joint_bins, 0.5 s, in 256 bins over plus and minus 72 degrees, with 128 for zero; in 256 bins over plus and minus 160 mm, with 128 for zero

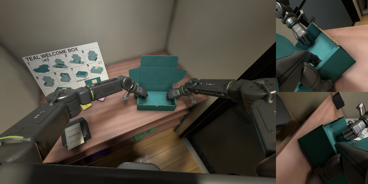R joints 75 33 -126 61 -24 30 58, 555 -199 836, 33 -5 -94, -15 98 -11, 2, tips 14 26 104, 18 42 104, 2 41 104, -10 40 101, -22 39 91. L joints 56 18 -84 62 87 -41 -57, 541 10 848, 15 5 -99, -6 100 4, 33, tips 16 -16 104, 18 -61 105, 3 -62 105, -11 -61 102, -23 -63 92. Torso joints 844. Base. Head 3 54. Camera 118 5 1505, 58 3 -81, 5 -100 0

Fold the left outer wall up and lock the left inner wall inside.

128 128 128 128 128 128 128 0 128 128 128 128 128 128 128 128 128 128 128 128 128 128 128 123 134 132 134 132 135 118 33 128 122 126 128 133 127 128 132 127 128 130 128 128 130 128 129 128 128 128 128 128
